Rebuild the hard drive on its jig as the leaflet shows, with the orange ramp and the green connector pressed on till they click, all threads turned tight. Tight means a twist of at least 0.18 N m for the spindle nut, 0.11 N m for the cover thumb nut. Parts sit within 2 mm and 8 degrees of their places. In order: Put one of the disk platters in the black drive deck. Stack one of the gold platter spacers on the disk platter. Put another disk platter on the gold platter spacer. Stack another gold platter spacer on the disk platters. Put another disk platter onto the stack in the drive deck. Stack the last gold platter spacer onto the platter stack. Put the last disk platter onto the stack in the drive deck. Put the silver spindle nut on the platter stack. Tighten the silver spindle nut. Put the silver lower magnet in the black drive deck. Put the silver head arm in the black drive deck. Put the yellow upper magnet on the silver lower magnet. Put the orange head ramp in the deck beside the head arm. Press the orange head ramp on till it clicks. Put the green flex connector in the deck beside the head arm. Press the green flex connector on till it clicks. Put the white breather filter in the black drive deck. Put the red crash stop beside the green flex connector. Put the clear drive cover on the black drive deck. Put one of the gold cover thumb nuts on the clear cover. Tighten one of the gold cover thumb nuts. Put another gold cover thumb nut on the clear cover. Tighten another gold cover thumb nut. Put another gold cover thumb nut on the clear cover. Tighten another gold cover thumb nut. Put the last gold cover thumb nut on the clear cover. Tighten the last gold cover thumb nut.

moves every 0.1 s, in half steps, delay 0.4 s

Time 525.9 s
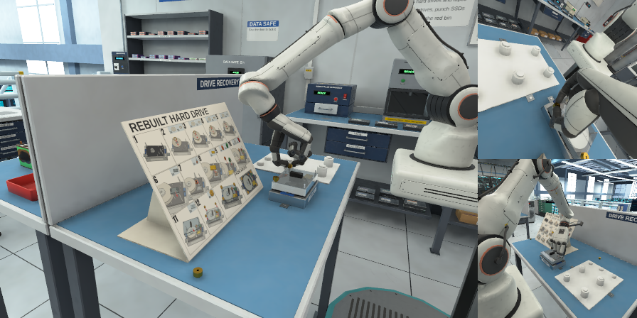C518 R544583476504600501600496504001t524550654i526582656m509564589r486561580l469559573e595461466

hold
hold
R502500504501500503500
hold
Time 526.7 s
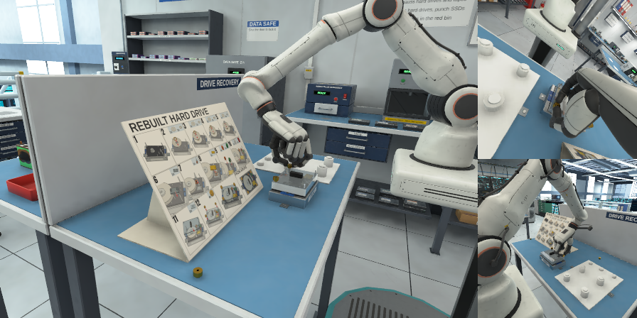C518 R544583476504600498586496448001t524550654i526582656m509564589r486561580l469559572e595462476

R503500502500464500500t500498500i500501500
R503500502500438500500t500497500i500501500
R503500502502414501500t500497500i500502500
R504498500502402501500
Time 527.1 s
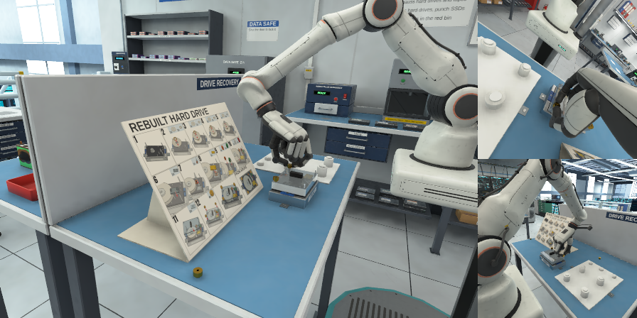C518 R544583477504600498590496456002t524550654i526583656m509564589r486561580l469559572e595462475

R506498499502400501500i500501499
R504498500502398501500m500499503r500499502l500499502
R506498501503400499500i499501500m500498509l500499504
R505496503503400499500m500497511r500497508l500498504
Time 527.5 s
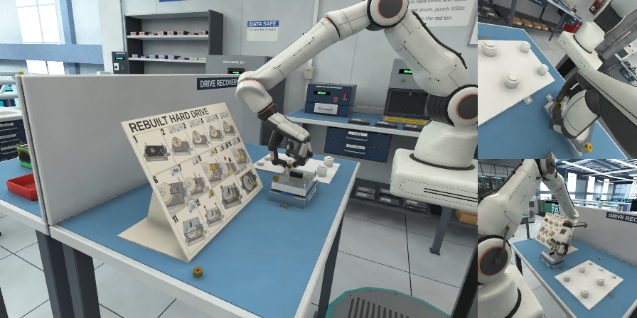C518 R544583477503600500599497512007t524547654i526586656m509564589r486561580l469559572e595461467

R503496502502400501500m500499510r500498505l501498508
R503496502503400502500m500500503
R503498502503402502500m500500503r500500503l501499506
R503498502502400501500m500500503
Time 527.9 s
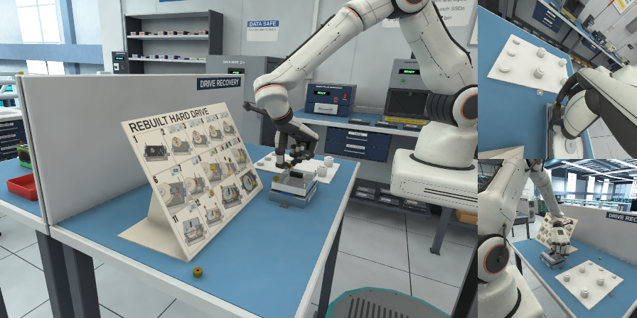C518 R545583477503600501571497570007t524546654i525587656m509562595r486560582l469558575e602456460

R503496502501400503500r500500503
R502496504501398503500m499501503r500500503
R503498502501408503500r500500503
R506498499499442502500r500500503
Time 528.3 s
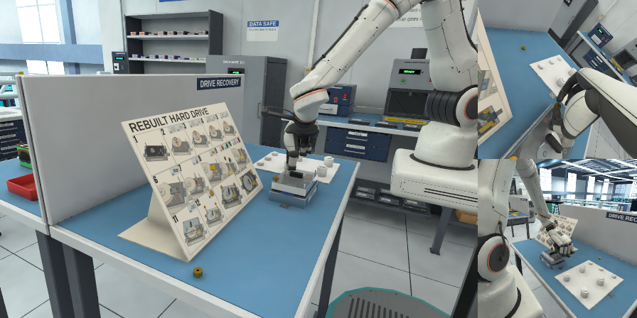C518 R544583478501600503504497600007t524546654i525587656m509561602r486558588l469556583e616446457

R507498500499480502500r500499502
hold
Rl500500501
hold
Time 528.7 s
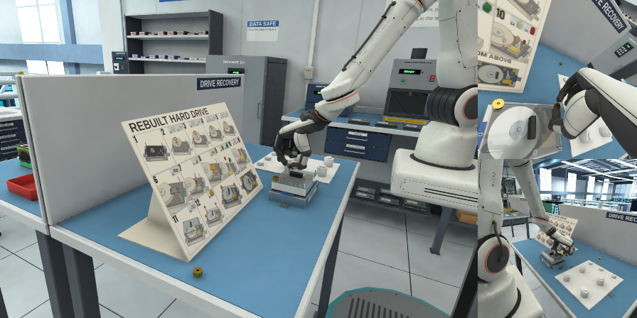C518 R545583478499600502437498578007t524546654i525588656m508562605r486558593l470556584e633438462

hold
Rt500505500i500496500l501500500
hold
Ri500495500
Rt500498500i500499500
Rt501505497i501493497m500500498r500501498l500500498
